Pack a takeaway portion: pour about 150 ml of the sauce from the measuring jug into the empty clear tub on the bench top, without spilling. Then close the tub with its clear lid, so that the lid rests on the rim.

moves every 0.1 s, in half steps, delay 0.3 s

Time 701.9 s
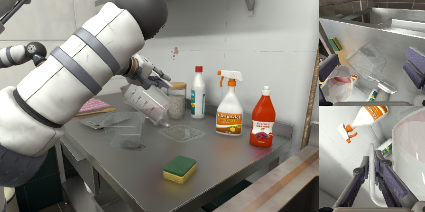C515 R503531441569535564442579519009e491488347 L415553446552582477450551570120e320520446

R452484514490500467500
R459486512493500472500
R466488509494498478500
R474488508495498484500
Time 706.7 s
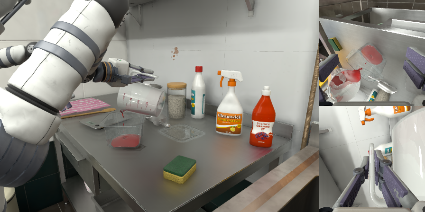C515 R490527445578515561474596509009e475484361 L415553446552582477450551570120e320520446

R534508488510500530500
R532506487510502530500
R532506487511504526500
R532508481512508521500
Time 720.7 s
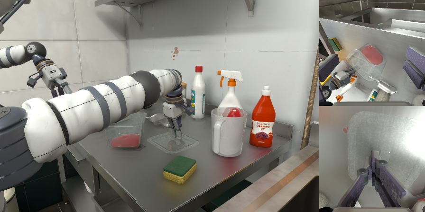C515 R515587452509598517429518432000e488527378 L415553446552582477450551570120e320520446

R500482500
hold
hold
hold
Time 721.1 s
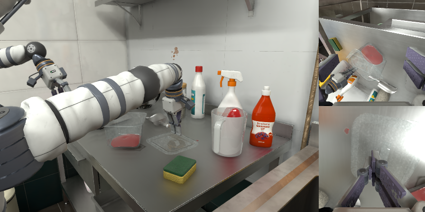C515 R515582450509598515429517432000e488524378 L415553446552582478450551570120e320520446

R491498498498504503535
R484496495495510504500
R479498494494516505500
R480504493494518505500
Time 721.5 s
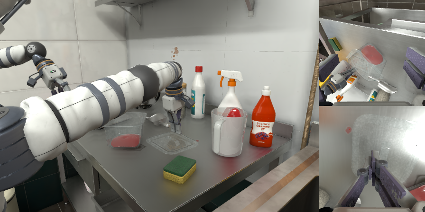C515 R515581450509598515429517432000e488524378 L415553446552582477450551570120e320520446

R485512494495516506500
R488520493495514506500
R491526496
R494530498
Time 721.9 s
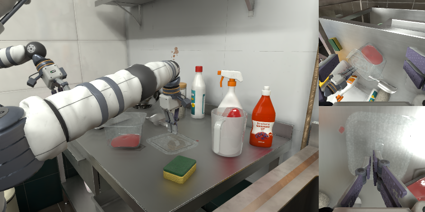C515 R512580449507599511423512438013e486524379 L415553446552582478450551570120e320520446

R497528498
R498522499
R500512500
hold
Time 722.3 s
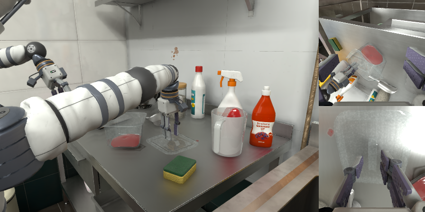C515 R510585449505600509419509442035e486525379 L415553446552582478450551570120e320520446

hold
R500500500500500500477
hold
hold
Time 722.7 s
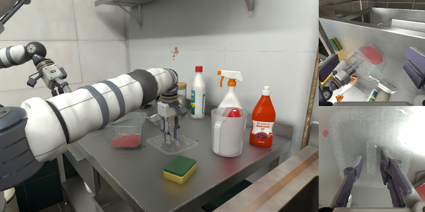C515 R509588448505600509419509442035e487526379 L415553446552582478450551570120e320520446

hold
hold
hold
hold
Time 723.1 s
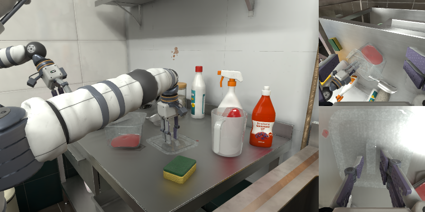C515 R509588448505600508419509442026e487526379 L415553446552582478450551570120e320520446

hold
R507478498501500498500
R514452495504500498500
R518418493505500496500
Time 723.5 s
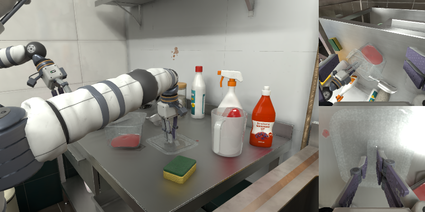C515 R509588448505600509419509442017e487526379 L415553446552582478450551570120e320520446

R518402493507500498500
R514388495507500498500
R504388498507502498500e489458494
R475408504502514497500
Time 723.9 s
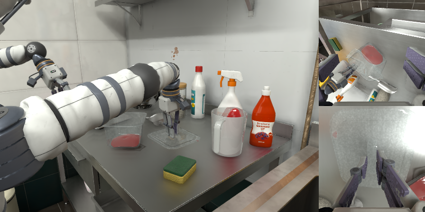C515 R512580448506599511419511443017e488522377 L415553446552582477450551570120e320520446

R446438509500526500500
R422468511498534503500
R410484510496536505500
R401494509496540505500
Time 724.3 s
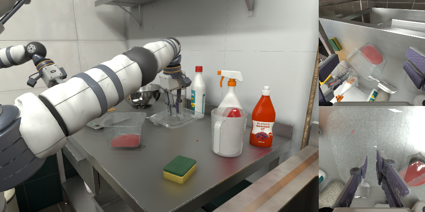C515 R512559447508599515418515446017e486513375 L415553446552582478450551570120e320520446

R396500509496540505500
R394502508496540505500
R398506506496538505500
R405508507498538503500e463496520
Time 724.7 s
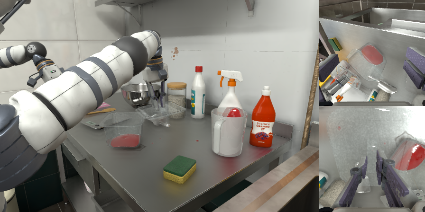C515 R495555450510599511406513467017e481507377 L415553446552582477450551570120e321520446

R414512505498534503500e465504516
R429516504498526503500
R442512504499518504500
R466512502
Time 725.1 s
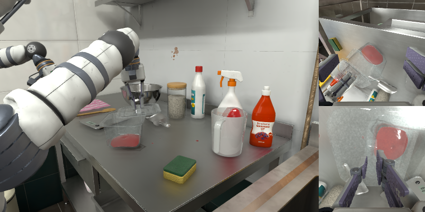C515 R475556451510599506401510493017e473505381 L415553446552582478450551570120e321520446

hold
R500500500500500500500
hold
hold
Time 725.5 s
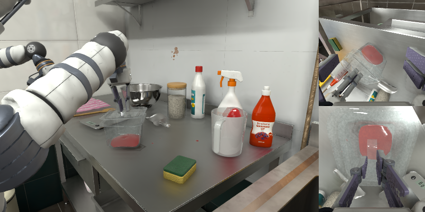C515 R464558452509600504401509506017e468505383 L415553446552582477450551570120e320520446

R500508500506498505500
R501516498512498511500
R501518498
R501516498
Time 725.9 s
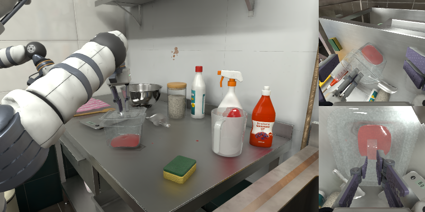C515 R464558452509600504401509506017e468505383 L415553446552582478450551570120e320520446

R499514502
R500510500
R501508498
hold
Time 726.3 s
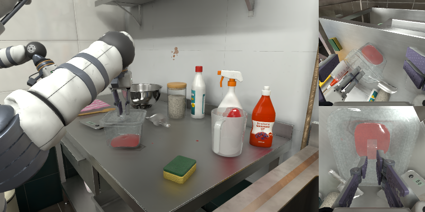C515 R464562452504600509400503506017e474505380 L415553446552582478450551570120e320520446

R500502500
hold
hold
R500502500501500498521
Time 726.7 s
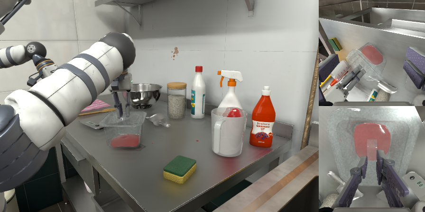C515 R464563452504600509400503506017e474506380 L415553446552582478450551570120e320520446

hold
hold
hold
R499500502
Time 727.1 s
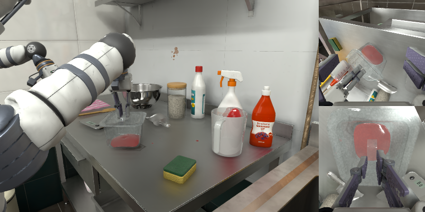C515 R464564452504600509400503506017e474506380 L415553446552582477450551570120e320520446

hold
hold
hold
hold
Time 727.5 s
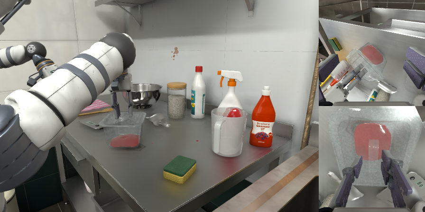C515 R464564452504600509400504506038e474506380 L415553446552582477450551570120e320520446

hold
R501480498
R500458497
R497434490
